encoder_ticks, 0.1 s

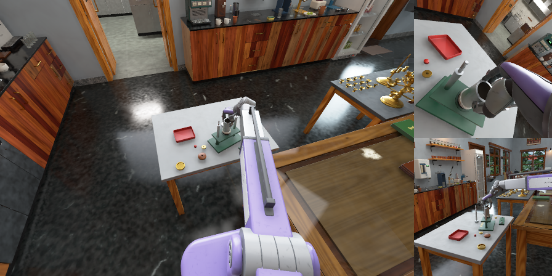R joints 17 84 166 27 -57 -48, 763 -134 178, 0 0 -100, 93 37 0, 42, tips 15 17 122, 23 74 123, 6 74 123, -8 29 69, -17 30 60. Torso joints 703. Base. Head -12 49. Camera 33 154 920, 64 -14 -75, -21 -98 0
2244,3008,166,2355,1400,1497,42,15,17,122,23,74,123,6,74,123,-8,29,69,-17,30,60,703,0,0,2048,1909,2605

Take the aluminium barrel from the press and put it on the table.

2243,3021,165,2351,1389,1504,27,16,38,117,22,63,121,6,63,120,-8,28,65,-17,31,58,703,0,0,2048,1909,2605
